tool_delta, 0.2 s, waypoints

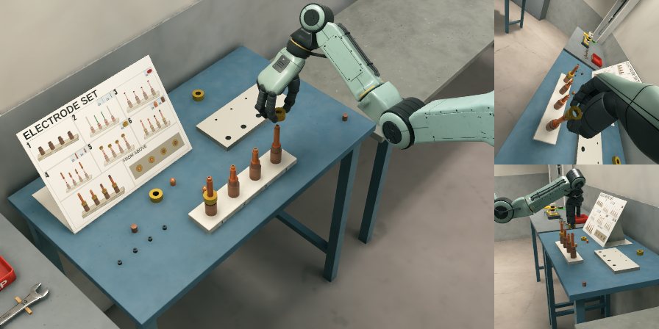R 85 1199 1287, 0 100 0, -81 0 -59, 27, tips 19 32 149, 31 78 150, 8 77 150, -13 52 67. Base. Camera 1402, 0 74 68, 100 0 0

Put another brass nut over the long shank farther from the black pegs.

R500502514500500500485t501519495i498490497m500491497r500500500 B500500500
